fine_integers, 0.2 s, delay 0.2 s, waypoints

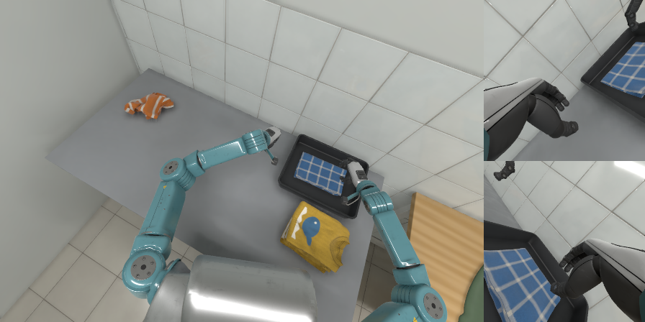R 727 -228 896, 39 16 -91, 84 34 42, 36, tips 15 21 125, 21 73 125, 5 72 125. L 697 89 933, 17 -3 -98, -96 20 -18, 36, tips 15 -22 124, 21 -72 125, 4 -72 125. Base. Camera 176 59 1692, 46 12 -88, 39 -92 7
72686,-22807,89636,15980,23681,5269,3576,1491,2149,12477,2116,7251,12506,454,7200,12549,69748,8918,93348,-19003,23470,-2083,3578,1534,-2159,12438,2068,-7248,12496,395,-7227,12512,0,0,0

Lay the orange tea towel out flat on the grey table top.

72672,-22712,89681,16005,23647,5213,3613,1486,2049,12381,2125,7240,12495,457,7206,12545,69722,8957,93336,-19063,23540,-2086,3637,1528,-2173,12439,2064,-7255,12493,374,-7244,12508,1654,17389,933
